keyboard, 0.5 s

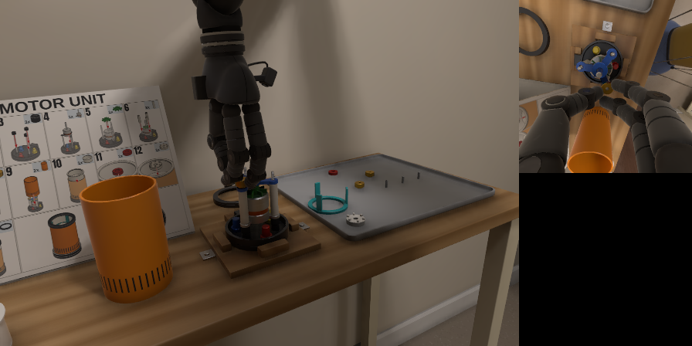R -48 172 498, 0 100 0, 52 0 -85, 2, tips 0 -15 175, 15 18 178, -15 0 172. Base. Camera 307, -2 32 95, 100 7 0

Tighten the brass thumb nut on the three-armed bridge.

> a2 r1 w4 e40 x2 thumb 0 -12 6 index 0 14 6 middle 0 1 1
